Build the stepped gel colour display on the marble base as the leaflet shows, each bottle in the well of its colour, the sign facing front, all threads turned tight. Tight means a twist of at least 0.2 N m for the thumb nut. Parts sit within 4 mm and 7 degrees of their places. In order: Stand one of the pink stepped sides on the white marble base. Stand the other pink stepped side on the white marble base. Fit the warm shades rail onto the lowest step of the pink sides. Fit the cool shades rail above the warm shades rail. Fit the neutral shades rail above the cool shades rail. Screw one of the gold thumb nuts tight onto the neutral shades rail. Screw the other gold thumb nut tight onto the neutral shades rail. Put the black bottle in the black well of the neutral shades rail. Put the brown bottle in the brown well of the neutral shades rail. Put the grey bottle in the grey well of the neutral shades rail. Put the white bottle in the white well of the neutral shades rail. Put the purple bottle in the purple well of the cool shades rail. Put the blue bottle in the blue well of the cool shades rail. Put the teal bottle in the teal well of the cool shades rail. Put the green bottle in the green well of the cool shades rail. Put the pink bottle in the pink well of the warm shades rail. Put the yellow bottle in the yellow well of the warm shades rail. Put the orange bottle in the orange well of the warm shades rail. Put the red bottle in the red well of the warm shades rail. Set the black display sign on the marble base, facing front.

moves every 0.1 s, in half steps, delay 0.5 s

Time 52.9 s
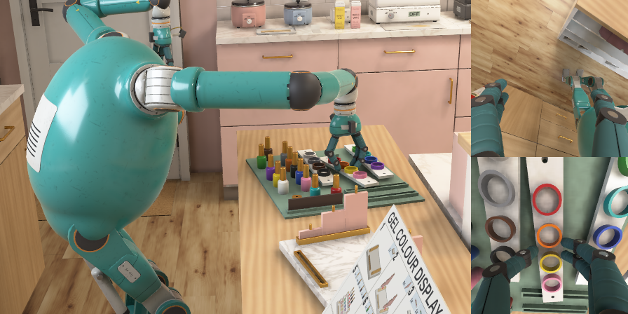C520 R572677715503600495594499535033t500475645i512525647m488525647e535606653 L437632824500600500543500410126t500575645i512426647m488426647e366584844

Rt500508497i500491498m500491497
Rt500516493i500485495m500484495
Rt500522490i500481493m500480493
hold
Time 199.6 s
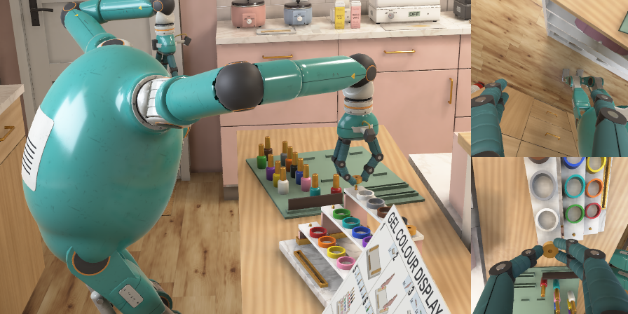C520 R563645614500600500402500478015t500483645i512514646m488516647e501582573 L443632792500600500543500410126t500575645i512426647m488426647e372584813

hold
hold
R500504500500548500500
R499504498500594500500t500511496i500494498m500489496
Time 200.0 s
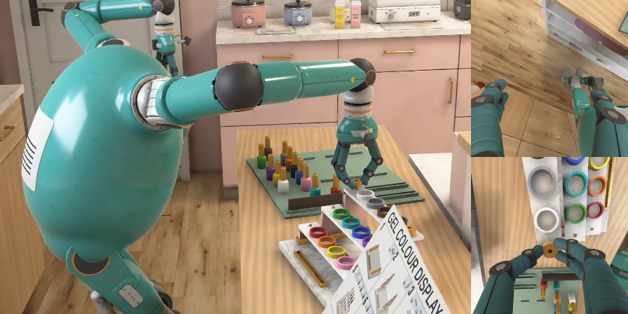C520 R563647614500600500402500478015t500483645i512514646m488516647e501582573 L443632792500600500543500410126t500575645i512426647m488426647e372584813

R499504498501614502500
R499504498501616502500t500510496i500495498m500490496
R497504499500616500500
R497504499500616500500i500496499e499506498
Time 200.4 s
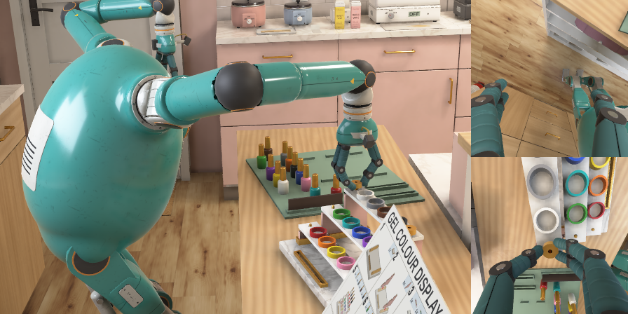C520 R563648614500600500402500482015t500483645i512514646m488515646e501582573 L443632792500600500543500410126t500575645i512426647m488426647e372583813

R497504499501616502500t500510496m500491496
R497502499501616502500
R497504499501616502500
R498504501501616502500
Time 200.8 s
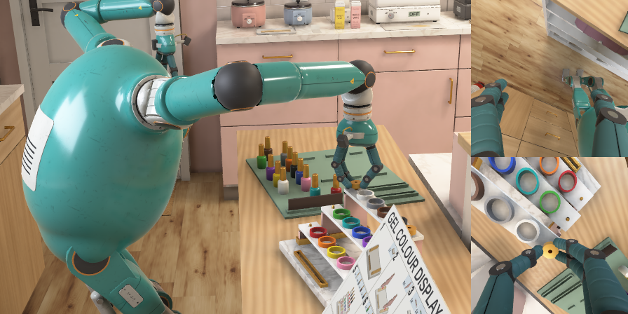C520 R563648614500600500420500560015t500482645i512514646m488515646e501582573 L443632792500600500543500410126t500575645i512426647m488426647e372583813

R497502502501616502500t500509497
R497504502501616502500m500490497
R498504501500616500500
R498502501500616500500
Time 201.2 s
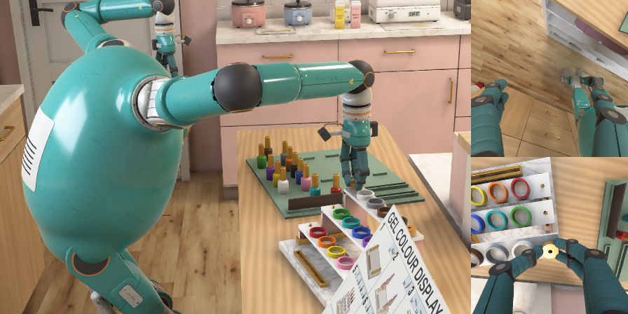C520 R562648614500600500492500600015t500483645i512514646m488516646e501582572 L443632792500600500543500410126t500575645i512426647m488426647e373584813

R498504501501616502500
R499504503501616502500
R501504502501614502500
R501504502501614502500
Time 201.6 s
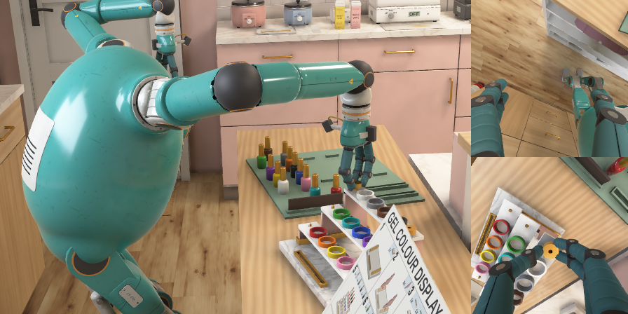C520 R562648614500600500570500572015t500483645i512514647m488516646e500582572 L443632792500600500543500410126t500575645i512426647m488426647e372584813

R501504502501616502500
R501504502500616500500
R500504500500616500500
R502504499501616502500
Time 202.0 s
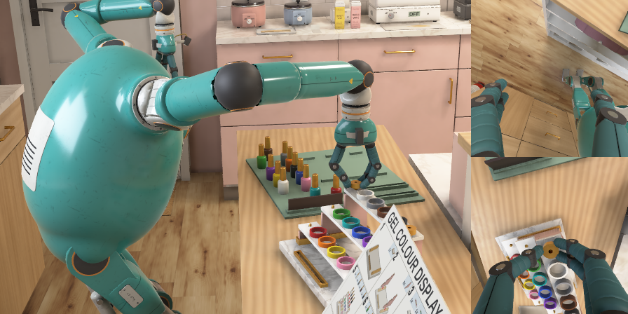C520 R562648614500600500600500494015t500483645i512515647m488516646e501582573 L443632792500600500543500410126t500575645i512426647m488426647e372584813

R502504499503616501500
R502504499503616501500
R502504499501614502500
R502504499501606502500e503508498
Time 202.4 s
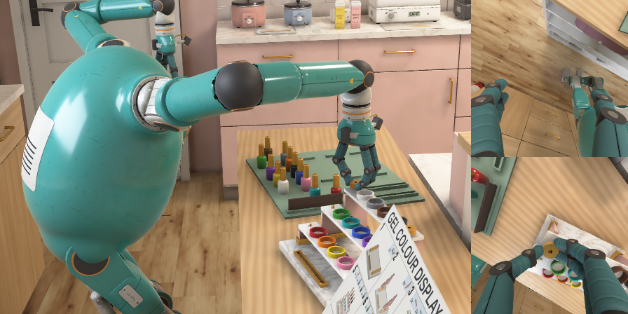C520 R563648615500600500562499421015t500483645i512515647m488516646e501582573 L443632792500600500543500410126t500575645i512426647m488426647e373584813

R500504500500568500500
R501504502500528500500
R500504500
hold
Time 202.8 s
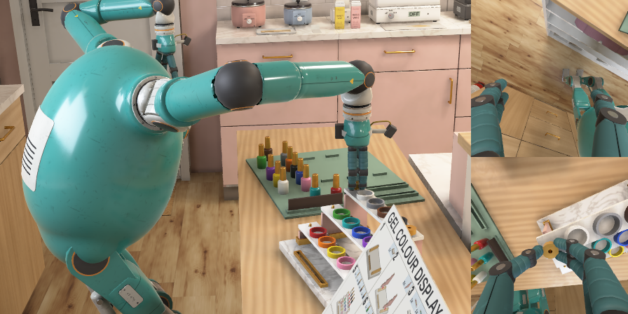C520 R563648614500600500481500402015t500483645i512514647m488516646e501582573 L443632792500600500543500410126t500575645i512426647m488426647e373584813

Rt500507498i500497499m500493498
R500502500t500502499i500499500m500498499
R500500500500496500500t500499500i500501500m500501500
R500496500500480500500t500498500i500502500m500502500
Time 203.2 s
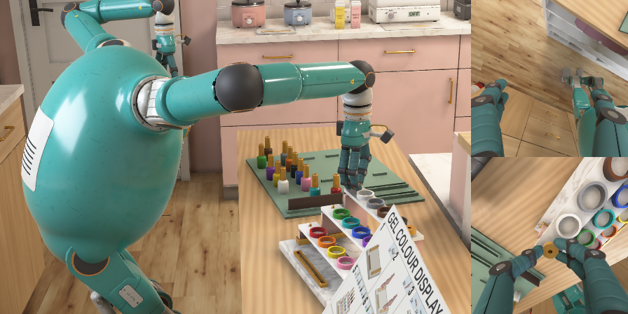C520 R563648614500600500444500417015t500483645i512514646m488516646e501582573 L443632792500600500543500410126t500575645i512426647m488426647e372584813

R501490502500458500500t500497500i500504500m500503500
R498488501500426500500t500496500i500504500m500504500
R497492502500400500500
R497498502500388500500t500499500i500504500
R498500501499386498500
R499500498499386498500m500501500
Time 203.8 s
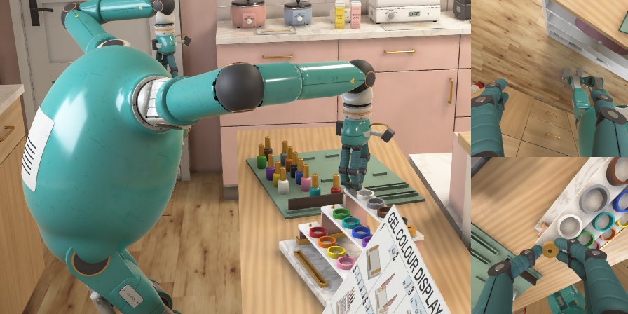C520 R563648614500600500452500412020t500480645i512516647m488518646e501582573 L443632792500600500543500410126t500575645i512426647m488426647e372584813

R499498498500384500500t500499500
R499500498500384500500
R499500498500384500500
R499500498499384498500
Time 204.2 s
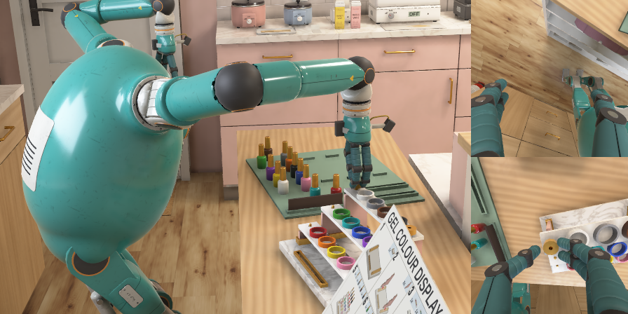C520 R562646615500600500524500403026t500477645i512521647m488521646e501582573 L443632792500600500543500410126t500575645i512426647m488426647e372584813

R499500498499386498500
R499500498498386501500
R502500499498384501500
R502502499500384500500
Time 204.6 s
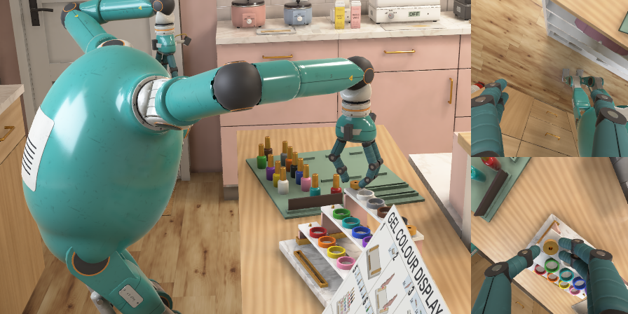C520 R562646614500600500589500454028t500477645i512522647m488522646e500582572 L443632792500600500543500410126t500575645i512426647m488426647e372584813

R502500499500384500500
R502500499499386498500
R502500499499386498500
R502500499500384500500
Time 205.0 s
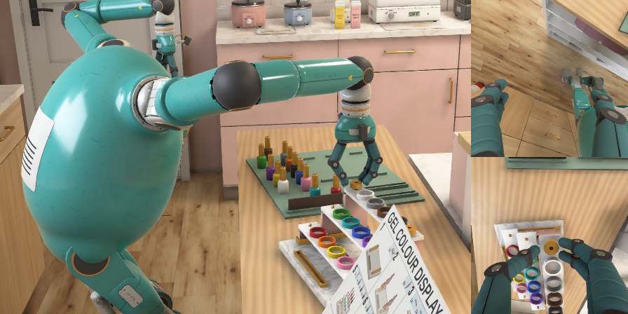C520 R562646614500600500593500537028t500477645i512522647m488522646e500581572 L443632792500600500543500410126t500575645i512426647m488426647e372584813

R502500499498384501500e503508498
R503500501497384499500
R502500503499384498500
R500502500500386500500
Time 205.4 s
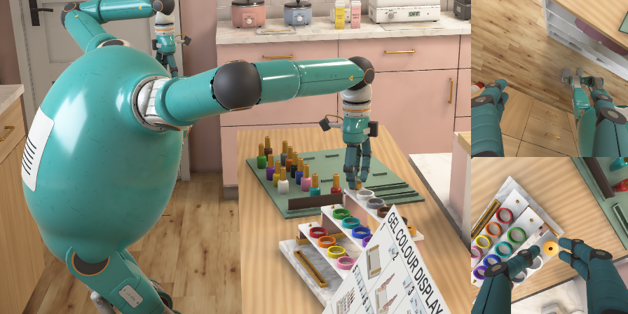C520 R562646614500600500533500594028t500477645i512522647m488522646e500581573 L443632792500600500543500410126t500575645i512426647m488426647e372584813

R501500502500386500500
R501500502500384500500
R501500502499384498500
R501500502499386498500
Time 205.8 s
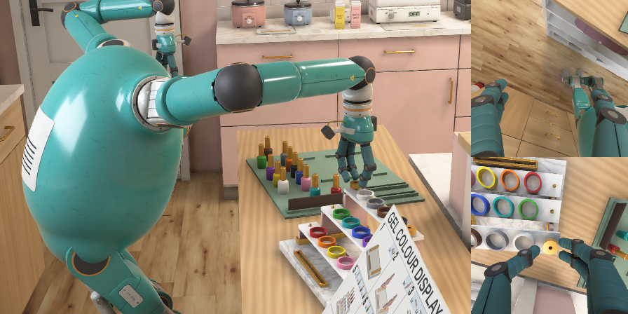C520 R563646614500600500450500587028t500477645i512522647m488522646e501582572 L443632792500600500543500410126t500575645i512426647m488426647e372584813

R498500501499394498500
R498500501500432500500
R500500500500474500500
hold
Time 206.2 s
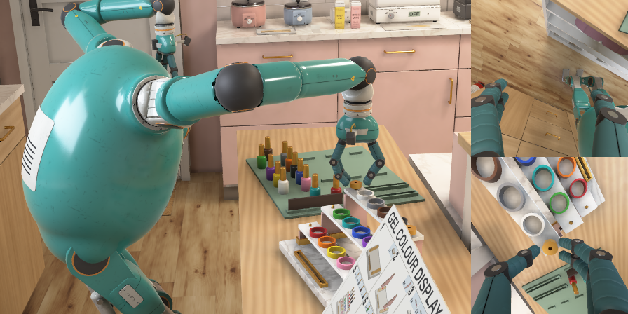C520 R563646614500600500402500519028t500477645i512522647m488522646e501582573 L443632792500600500543500410126t500575645i512426647m488426647e372584813

hold
R500506500500502500500t500504500i500495500m500496500
R500510500500504500500t500505500m500495500
R500510500500512500500i500495500
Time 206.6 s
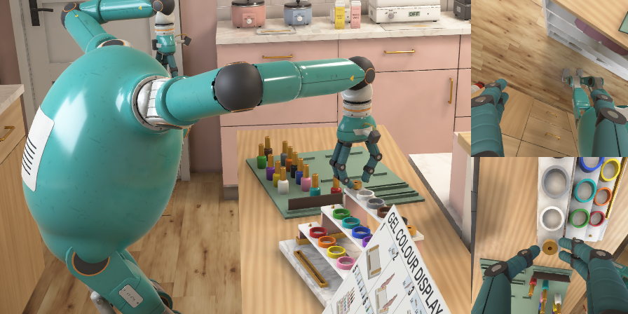C520 R563646614500600500409500459028t500477645i512522647m488522646e501582573 L443632792500600500543500410126t500575645i512426647m488426647e372584813

R502506499498528501500t500505500i500495500m500495500
R502502499500564500500t500499500i500495500m500500501
R501500497500598500500t500501500i500499500m500499500
R499500498501612502500t500504498i500497498m500495498
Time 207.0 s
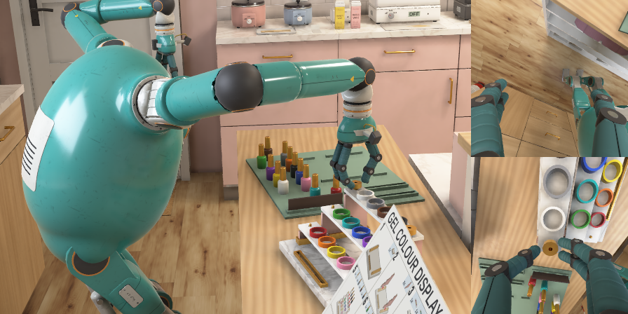C520 R563647614500600500409500459025t500478645i512520647m488520646e501582573 L443632792500600500543500410126t500575645i512426647m488426647e372584813

R500500500501616502500t500508497i500495498m500493497
R500500500500616500500t500510496i500494497m500492497
R500500500500618500500t500509497
R499500498500618500500i500494498m500492497
